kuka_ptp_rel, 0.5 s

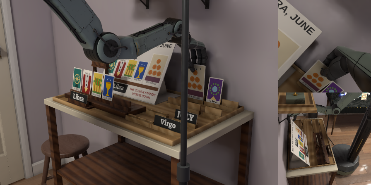R joints -22 31 72 7 -52 -10, 766 322 983, 23 11 -97, 83 49 25, 0, tips 20 48 148, 27 65 149, 5 63 150, -17 62 146. Torso joints 747. Base. Camera 93 -927 1272, 30 91 -27, 95 -32 -3

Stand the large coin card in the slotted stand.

PTP_REL {A1 -0.03, A2 1.28, A3 3.47, A4 -0.57, A5 -7.18, A6 0.84}
